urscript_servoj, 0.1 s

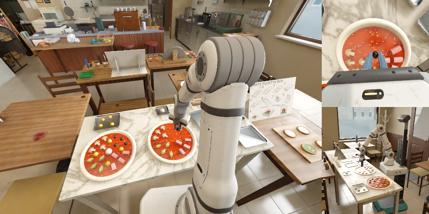R joints 0 19 126 -1 35 37, 467 -3 929, 0 -1 -100, -59 -81 1, 17. Torso joints 497. Base. Camera 7 143 1535, 74 -7 -67, -9 -100 0
servoj([0.0049, 0.3265, 2.2052, -0.0117, 0.6105, 0.6384])
rq_move(215)
set_torso([0.497])
set_base([0.000, 0.000, 0.0000])

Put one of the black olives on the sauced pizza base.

servoj([-0.0224, 0.3437, 2.1981, 0.0005, 0.5996, 0.6573])
rq_move(216)
set_base([0.000, 0.000, -0.0005])
